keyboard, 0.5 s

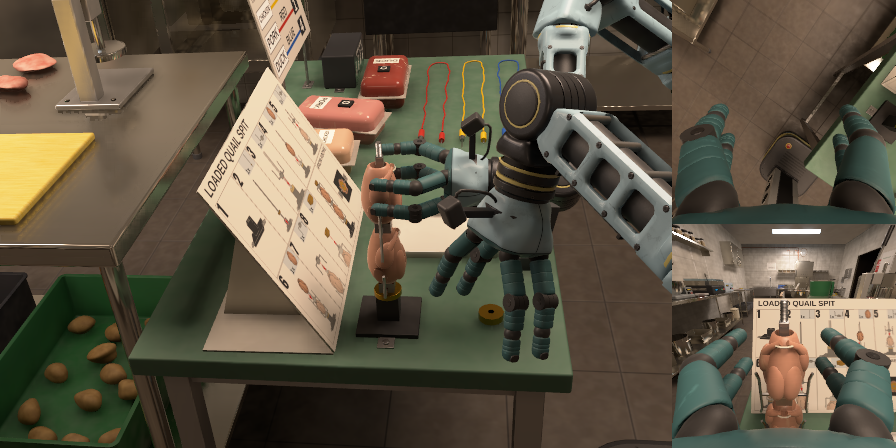R 21 495 893, -99 -1 15, 15 -1 99, 77, tips 19 -46 131, 19 46 131, -19 45 132, -19 -45 132. L 111 517 631, -28 94 -20, -43 7 90, 112, tips 19 66 131, 19 -66 131, -19 -66 131, -19 66 131. Base. Camera 729, -5 53 85, 100 9 0

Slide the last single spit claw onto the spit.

R> d63 f11 w30 k4 l8 z5 thumb 0 -1 0 index 0 2 0 middle 0 2 0 ring 0 -1 0
